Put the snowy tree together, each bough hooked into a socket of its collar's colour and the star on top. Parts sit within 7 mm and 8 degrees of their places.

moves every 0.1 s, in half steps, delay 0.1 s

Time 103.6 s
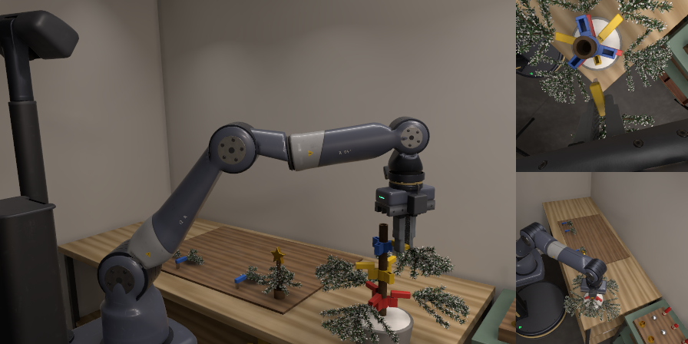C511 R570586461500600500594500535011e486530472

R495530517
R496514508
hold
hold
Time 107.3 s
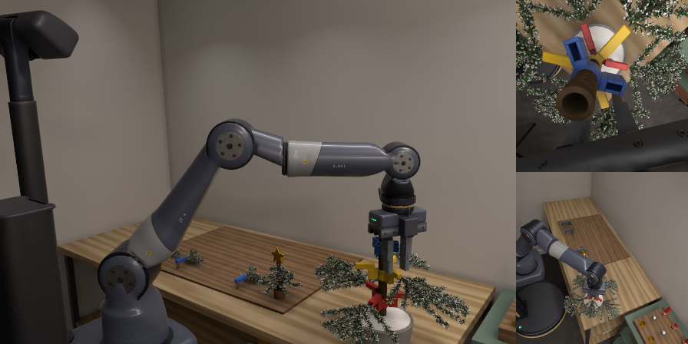C511 R568597466500600499594500533030e484528474

R415450477501484497500
R397454492504472492500
R392468519504460488500
R393484544503450484500
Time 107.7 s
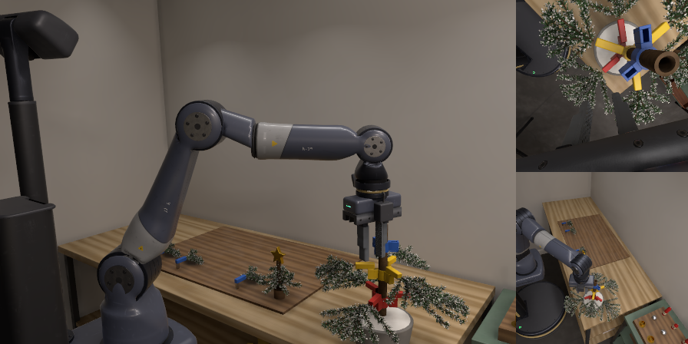C511 R548586462505600501588495547030e460513475

R402498564500450481500
R410508574498454482500
R415516583497458486500
R421522587498464488500
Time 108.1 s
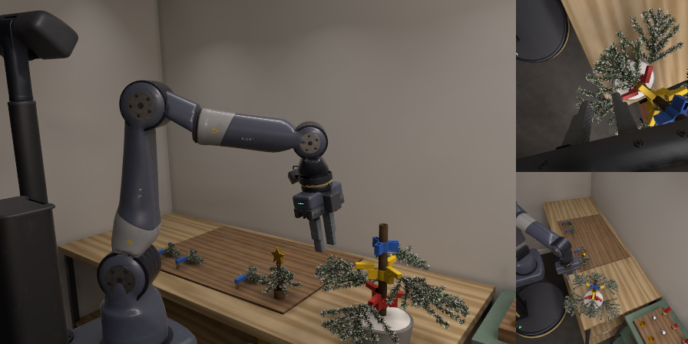C511 R530586474516599504567486572030e439507478

R425526592499466490500
R428526591501470491500
R430528595502470493500
R430530597502472495500
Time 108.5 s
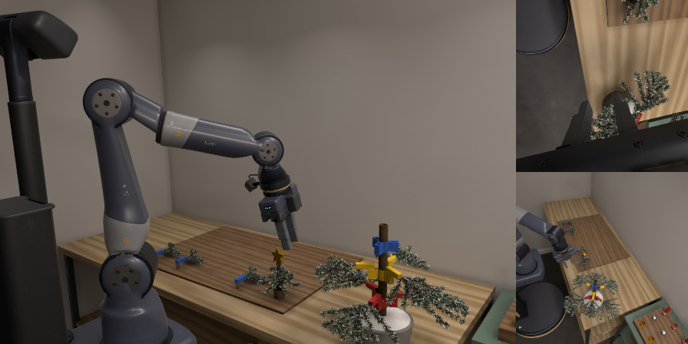C511 R513591494523597508545482587030e421506479

R433532598503472497500
R435532597505474496500
R435532599506474498500
R434532600504474501500
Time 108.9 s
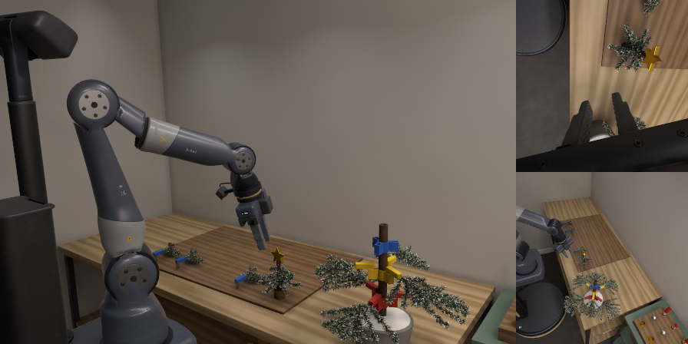C511 R499598515525596514525480595030e414507475

R435532597505476502500
R433532598505476502500
R433532598503476503500
R432532601503476501500
